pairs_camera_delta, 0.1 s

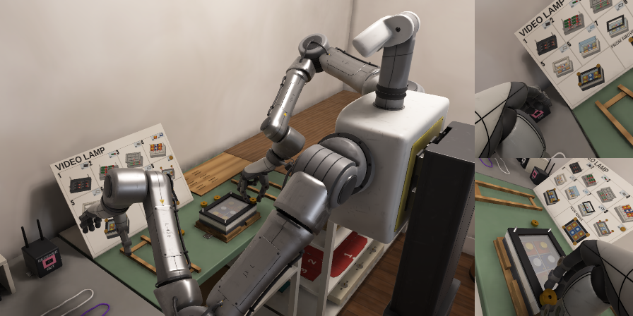R 53 134 1408, -2 89 45, -100 -4 2, 18, tips 16 34 134, 26 68 135, 6 67 134, -11 43 69. L -317 205 1071, 0 89 45, 78 29 -56, 104, tips 7 24 126, 25 -126 126, 7 -126 127, -11 -127 123. Base. Camera 830, 1 -89 -45

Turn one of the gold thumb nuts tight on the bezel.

R: position x=-1 y=+2 z=-1 rotation rx=-0.4 ry=+25.9 rz=+13.2 grip=-16 thumb thumb_x=+1 thumb_y=+12 thumb_z=-4 index index_x=-1 index_y=-5 index_z=-1 middle middle_x=+0 middle_y=-2 middle_z=-1 ring ring_x=+0 ring_y=+0 ring_z=-3 | L: position x=+0 y=+0 z=+0 thumb thumb_x=+0 thumb_y=-1 thumb_z=+0 middle middle_x=+0 middle_y=+1 middle_z=+0 ring ring_x=+0 ring_y=+0 ring_z=+0 | base forward=+0 left=+0 turn_left=+0.0
